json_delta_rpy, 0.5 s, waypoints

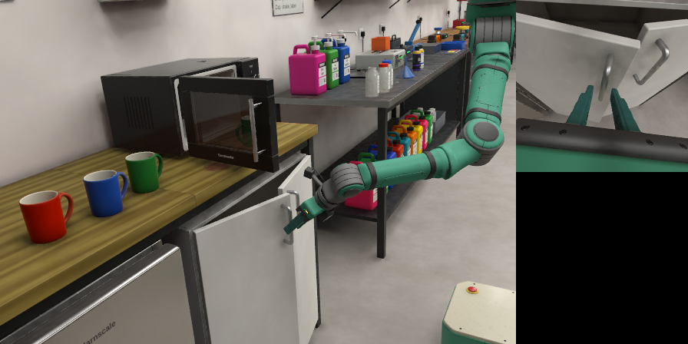R 490 589 754, 70 -16 -70, -22 -98 0, 36. Camera -124 1674 1380, 52 -78 -33, -84 -53 -8

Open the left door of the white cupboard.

{"arm": {"position": {"x": 14.9, "y": -3.2, "z": -11.6}, "rotation": {"roll": 0.1, "pitch": 0.0, "yaw": 0.1}}}
